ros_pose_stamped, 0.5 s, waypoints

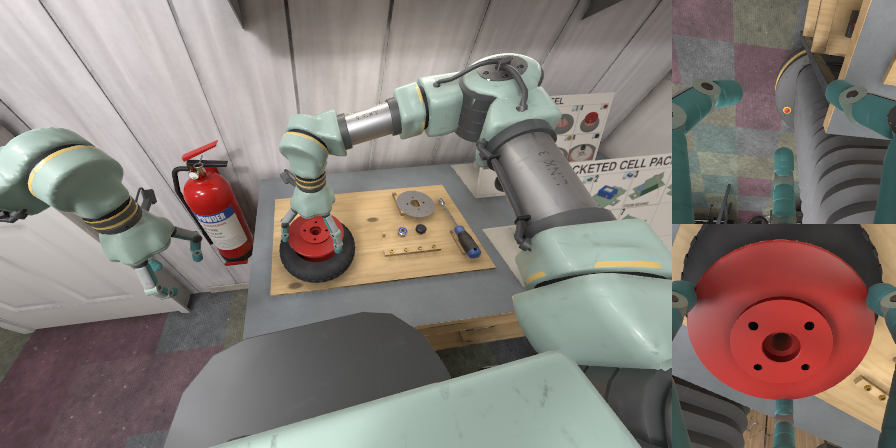R 467 -47 105, 1 0 -100, 5 -100 0, 131, tips 0 -75 147, 62 36 148, -65 38 147. L 394 241 148, 1 0 -100, 54 -84 0, 70, tips 0 43 147, 37 -21 147, -37 -21 147. Base. Head -13 49. Camera 103 -16 555, 63 -14 -76, -22 -98 0
right_pose: {position: {x: 0.4669, y: -0.0473, z: 0.1051}, orientation: {x: 1.000, y: 0.027, z: 0.005, w: 0.001}}
right_gripper: {position: 0.1313}
right_thumb: {thumb_x: 0.0000, thumb_y: -0.0747, thumb_z: 0.1474}
right_index: {index_x: 0.0618, index_y: 0.0361, index_z: 0.1477}
right_middle: {middle_x: -0.0646, middle_y: 0.0376, middle_z: 0.1470}
left_pose: {position: {x: 0.3935, y: 0.2412, z: 0.1484}, orientation: {x: 0.959, y: 0.282, z: 0.002, w: 0.001}}
left_gripper: {position: 0.0696}
left_thumb: {thumb_x: 0.0000, thumb_y: 0.0431, thumb_z: 0.1466}
left_index: {index_x: 0.0371, index_y: -0.0214, index_z: 0.1470}
left_middle: {middle_x: -0.0367, middle_y: -0.0212, middle_z: 0.1468}
base: {forward: 0.0000, left: 0.0000, turn_left: 0.000}
head: {pan: -0.220, tilt: 0.861}

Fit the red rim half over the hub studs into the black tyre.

right_pose: {position: {x: 0.4670, y: -0.0472, z: 0.0820}, orientation: {x: 1.000, y: 0.027, z: 0.005, w: 0.001}}
right_gripper: {position: 0.1164}
right_thumb: {thumb_x: 0.0000, thumb_y: -0.0428, thumb_z: 0.1495}
right_index: {index_x: 0.0228, index_y: 0.0135, index_z: 0.1468}
right_middle: {middle_x: -0.0231, middle_y: 0.0112, middle_z: 0.1470}
left_pose: {position: {x: 0.3933, y: 0.2404, z: 0.1487}, orientation: {x: 0.959, y: 0.282, z: 0.001, w: 0.007}}
left_gripper: {position: 0.0699}
left_index: {index_x: 0.0374, index_y: -0.0215, index_z: 0.1470}
left_middle: {middle_x: -0.0369, middle_y: -0.0210, middle_z: 0.1468}
base: {forward: 0.0000, left: -0.0005, turn_left: 0.000}
